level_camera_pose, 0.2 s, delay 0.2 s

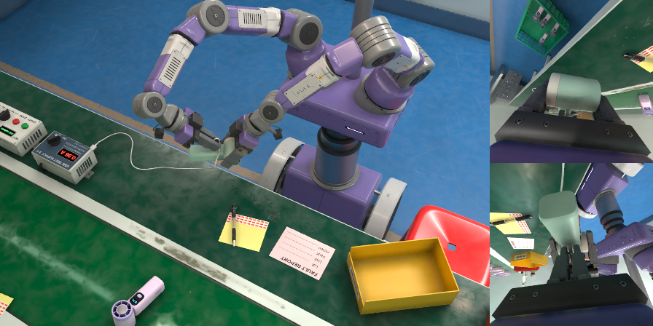R -124 1080 953, 71 71 1, -2 0 100, 11. L -93 1123 955, -61 79 -2, 3 -1 -100, 72. Camera 1983, -3 77 63, 100 4 0
R469770488571571501498500600011 L477781489439579498503499400072

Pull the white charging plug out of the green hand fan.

R469770488571571501498500600000 L477781489439579498503499400062
